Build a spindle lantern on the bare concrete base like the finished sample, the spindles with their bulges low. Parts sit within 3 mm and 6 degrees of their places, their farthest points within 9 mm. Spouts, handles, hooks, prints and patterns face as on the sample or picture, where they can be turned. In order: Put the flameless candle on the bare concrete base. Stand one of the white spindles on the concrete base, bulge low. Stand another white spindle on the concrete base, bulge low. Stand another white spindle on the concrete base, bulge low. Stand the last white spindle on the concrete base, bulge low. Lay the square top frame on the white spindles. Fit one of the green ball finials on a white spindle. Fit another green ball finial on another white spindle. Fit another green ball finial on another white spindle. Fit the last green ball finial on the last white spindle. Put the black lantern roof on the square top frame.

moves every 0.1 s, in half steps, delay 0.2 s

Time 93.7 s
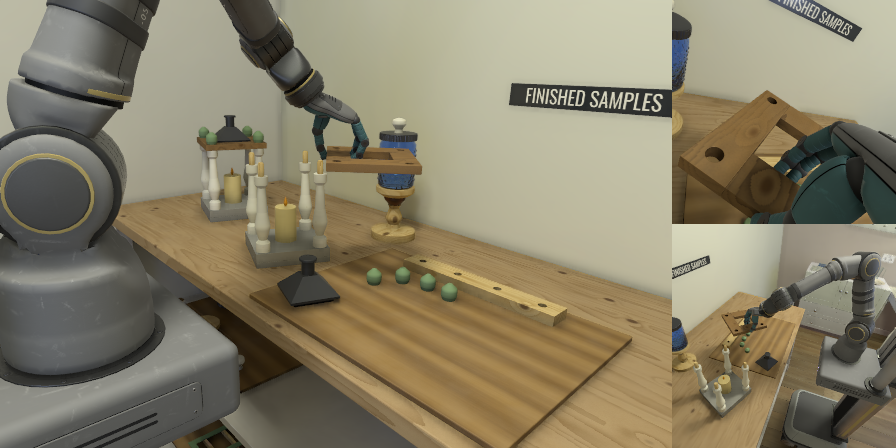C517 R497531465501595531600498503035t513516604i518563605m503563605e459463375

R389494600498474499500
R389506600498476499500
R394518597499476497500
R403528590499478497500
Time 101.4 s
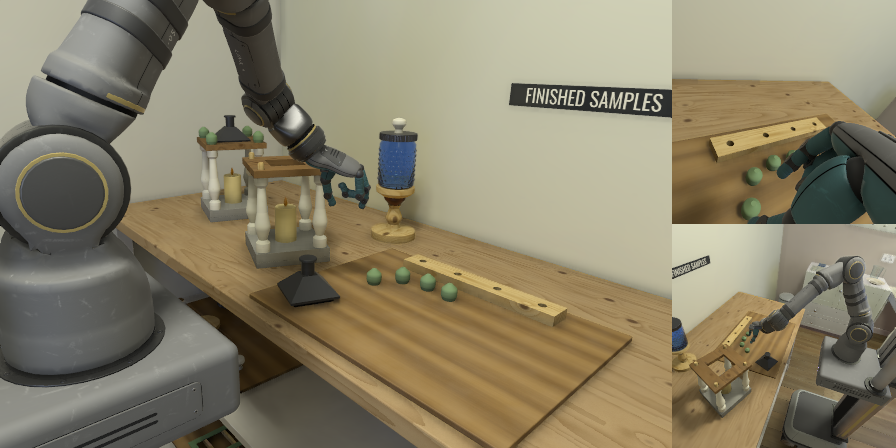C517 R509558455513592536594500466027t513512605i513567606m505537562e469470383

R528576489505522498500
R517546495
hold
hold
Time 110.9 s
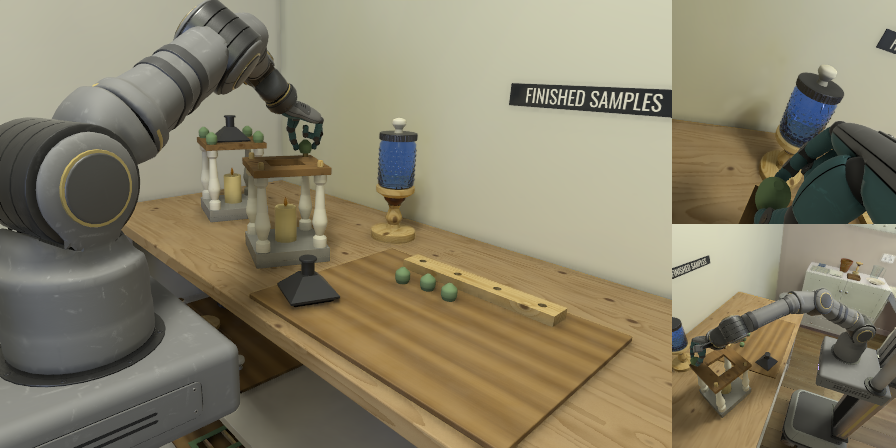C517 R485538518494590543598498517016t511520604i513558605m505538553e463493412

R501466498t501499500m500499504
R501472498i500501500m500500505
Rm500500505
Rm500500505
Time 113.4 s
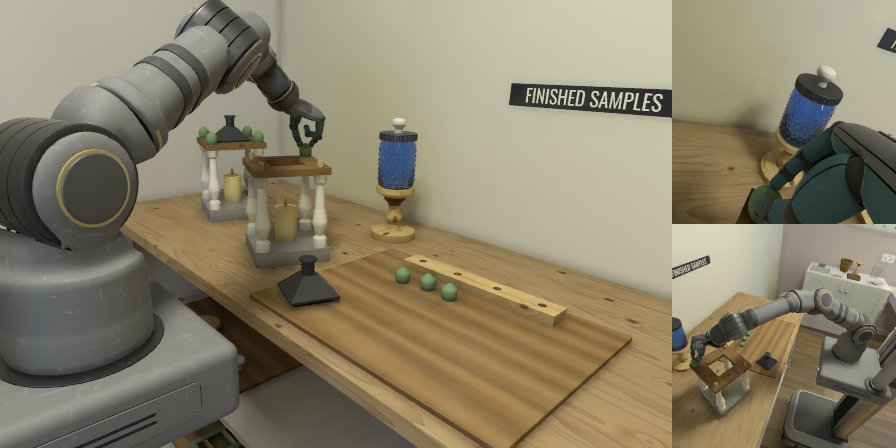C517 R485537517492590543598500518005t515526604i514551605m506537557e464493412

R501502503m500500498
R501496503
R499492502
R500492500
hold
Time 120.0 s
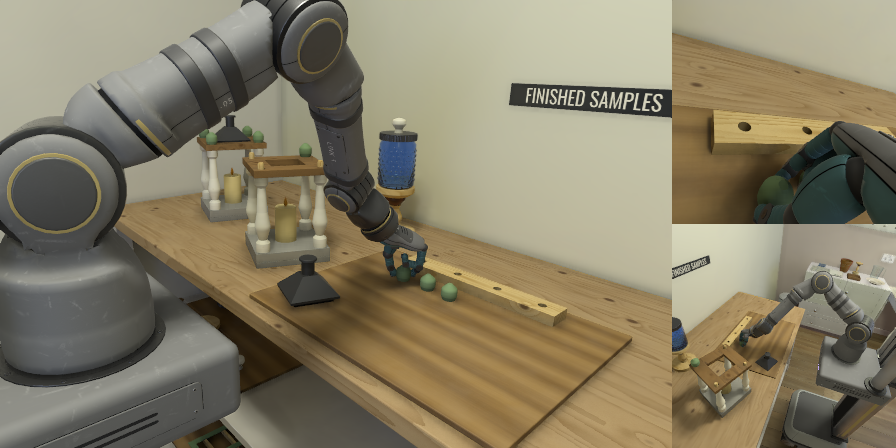C517 R532584459500594534600500500012t513523604i513557605m506537557e488488385

R501460498
Rm500500498
R500488500
hold
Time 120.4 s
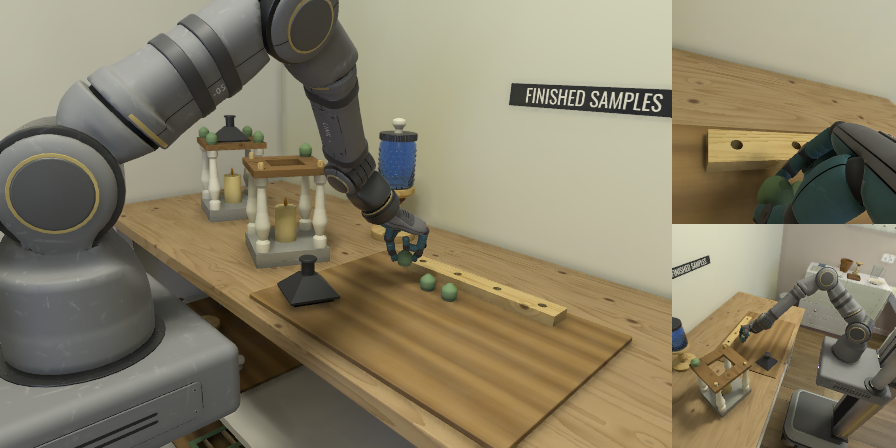C517 R532577458500594534600500500012t513523604i513557605m506537555e485484383

Rt500510497m500501498
hold
hold
R493486502
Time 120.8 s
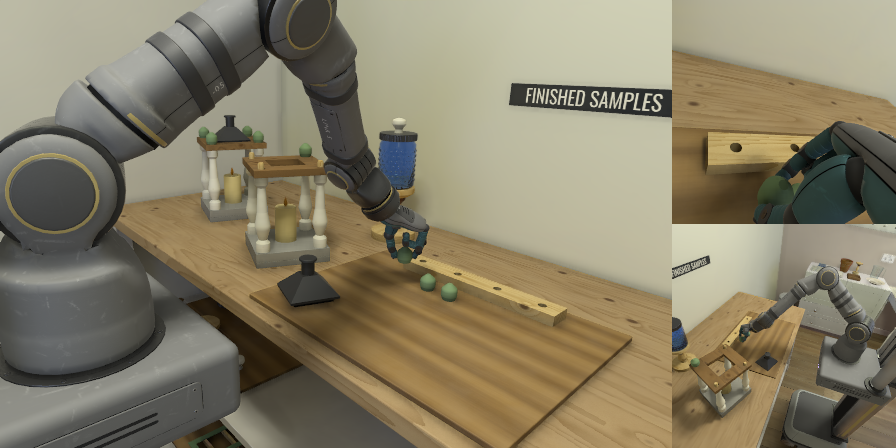C517 R532577458500594534600500500012t513523604i513557605m506538553e485483383

R483468506
R464440517498502499500
R444416526498504499500e464458493
R427396535497506501500
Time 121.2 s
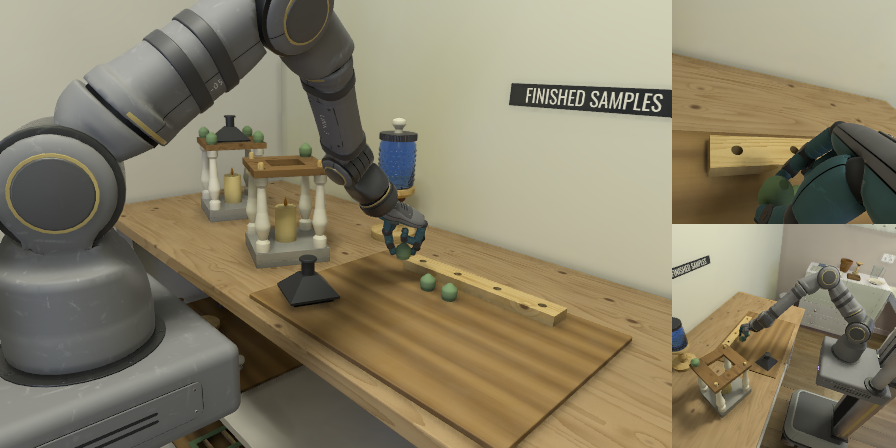C517 R530573459500594534600500500012t512523604i513557605m506538552e483481382

R418388544
R414388554
R411390561
R409394569
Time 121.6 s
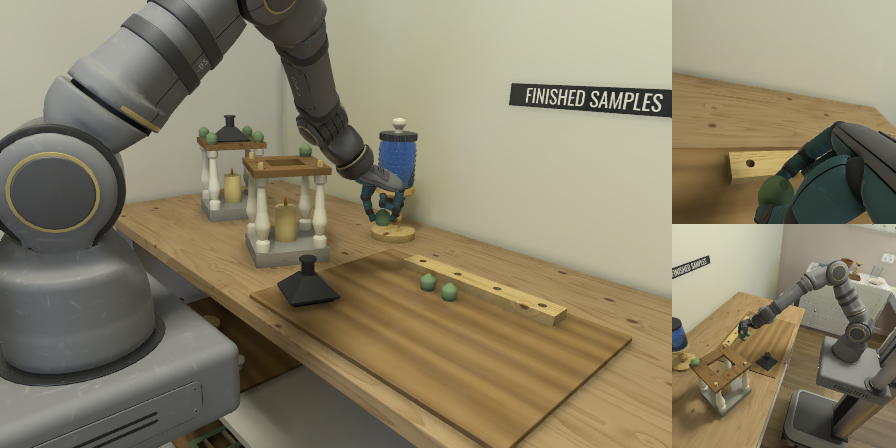C517 R518557465501594533600500497012t512523604i513557605m506538552e476474382

R407400572500498500500
R406408576502496501500
R411420574502494501500
R428440563
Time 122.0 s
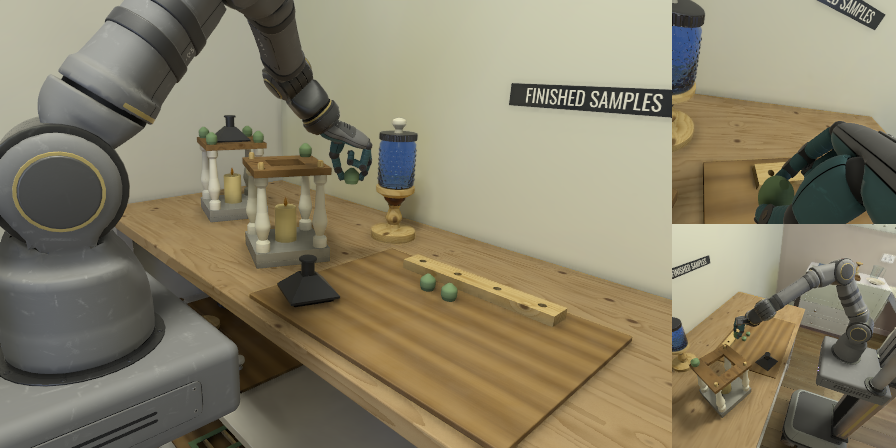C517 R504541476501594533600500498012t512523604i513557605m506538552e470472385

R447460546
R471478528
hold
hold
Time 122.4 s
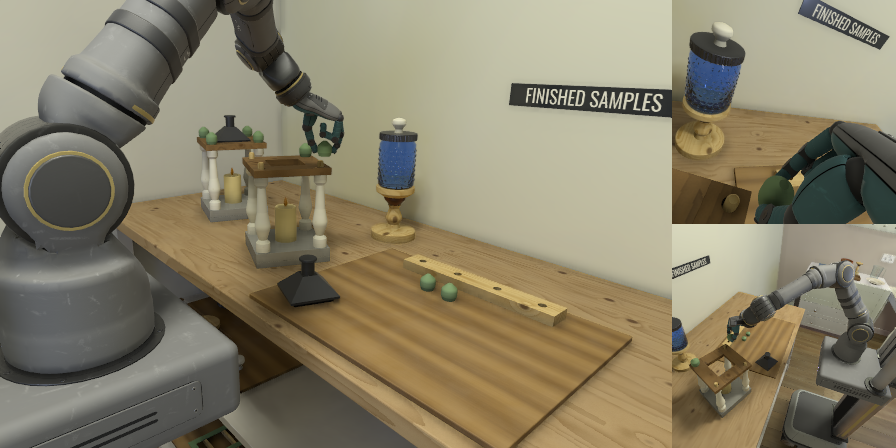C517 R494533485500594534600500500012t512523604i513557605m506538552e468473389

R500498500
R500498500500498500500
hold
hold
hold
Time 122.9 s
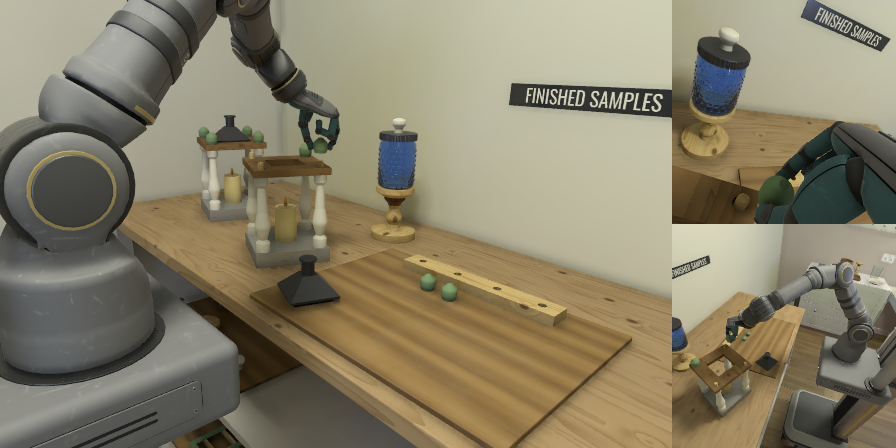C517 R493533485500594534600500500012t512523604i513557605m506538552e468473390

R502504511501500498500
R502510524
R502516530
R502518529
R502516518503500499500
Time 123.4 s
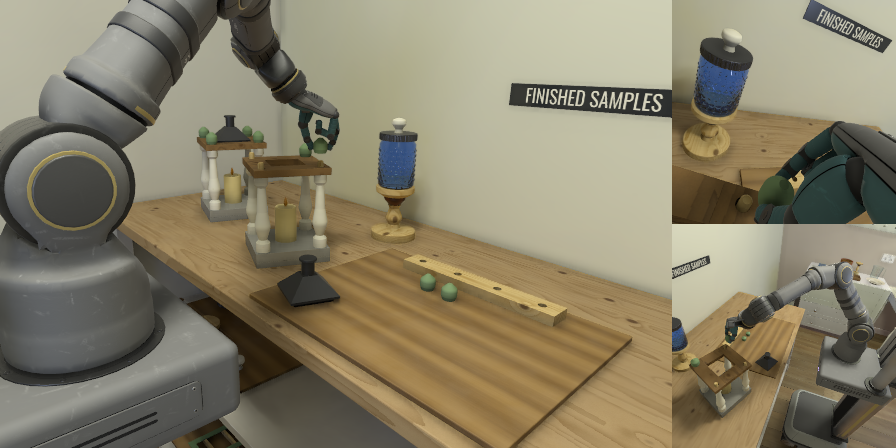C517 R493534487500594534600499501012t512523604i513557605m506538552e468475392

R501514509
R501512503
R500514500
R503512499
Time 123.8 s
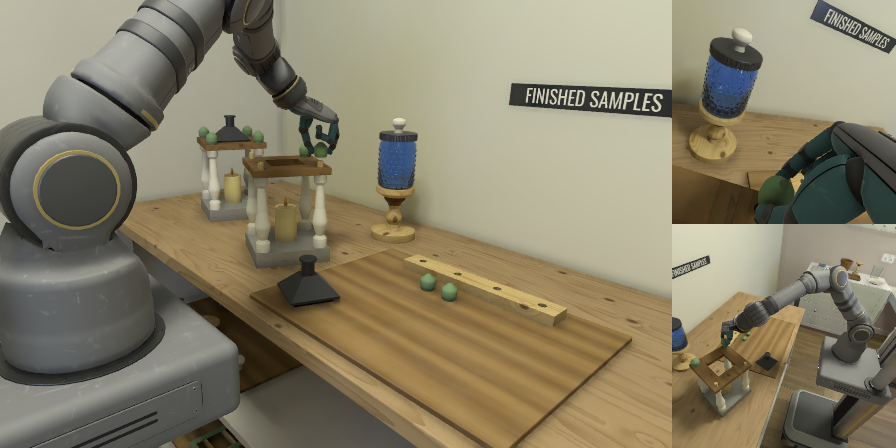C517 R493536490501594535600499501012t512523604i513557605m506538552e469477395

R503510499
R503506499
R501504498
hold
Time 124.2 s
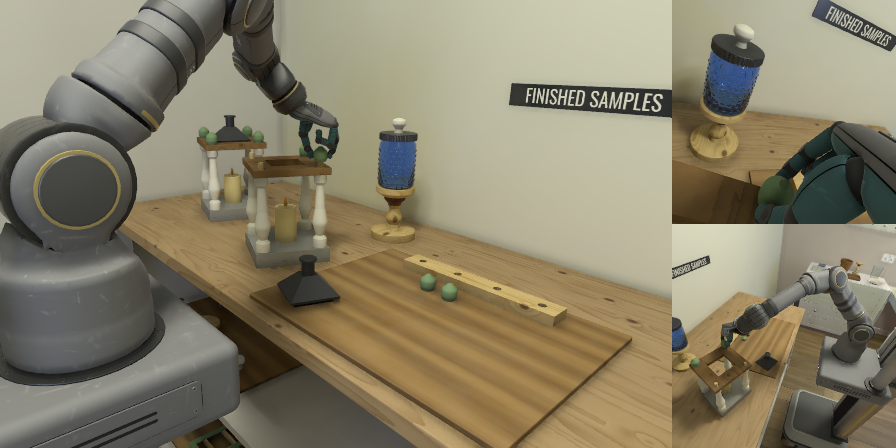C517 R493538491501594535600499501012t512523604i513557605m506538552e469477395

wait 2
R501498498t500505499i501495499
R501496498t500499500i500499500
R503494499i500501500
R503492499t500498500i500501500
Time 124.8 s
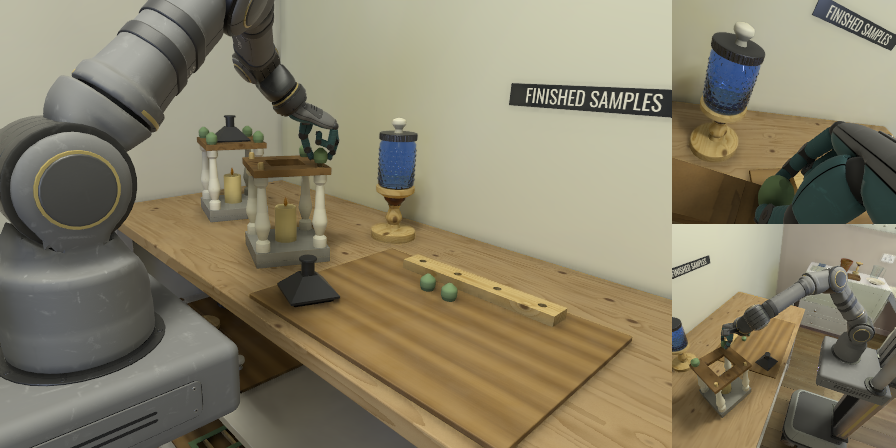C517 R493538490501594535600499501013t512522604i513558605m506538552e469477395

R503484499t500498500i500502500
R501478498i500502500
R501468498
R501464498t500499500m500499504
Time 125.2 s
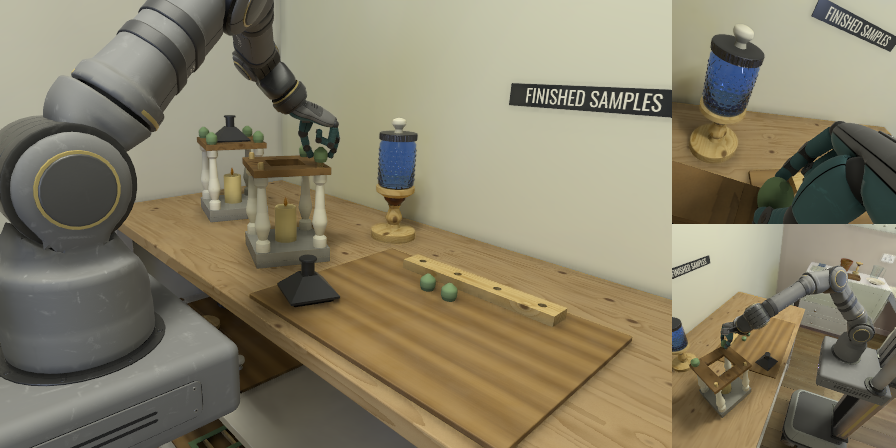C517 R493537490501594535600499501016t512520604i513560605m506538552e469477395

R503470499t500499500m500498506
Rt500498500m500499507
Rm499500506
hold
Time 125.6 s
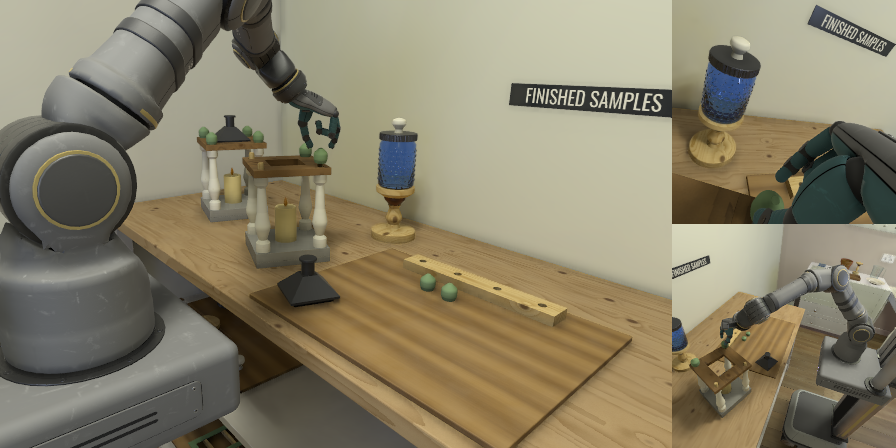C517 R493532490501594535600499501017t512519604i512561605m506536558e468476394

Rm500500503
Rm500500502
R501500498t501502501i500496500
R501502496499500502500t501508501i500494500
R503504492t500507500i500494500
R503506492t500506500i500494500
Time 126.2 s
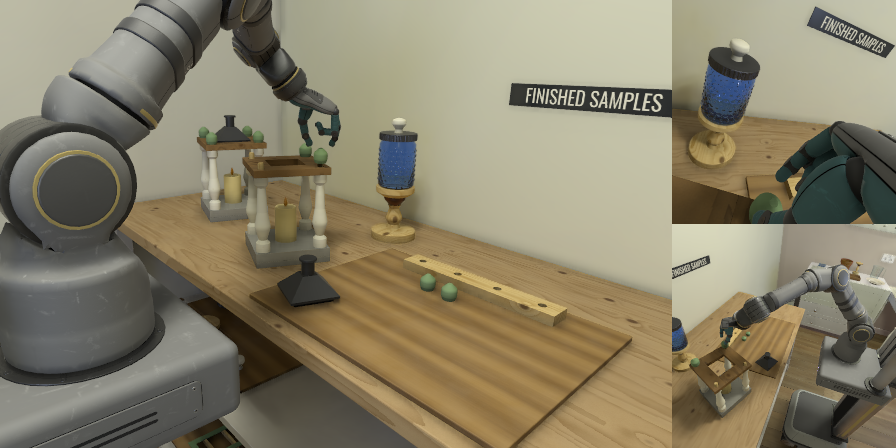C517 R493532490501594535600499501017t512519604i513559606m505536562e468476394

R502506494499500502500t500502499i500498499
R501508496t501506498i501494498m500500499
R503510499t500502500i500497500m500501500
R503514499t500501500i500498500m500501500
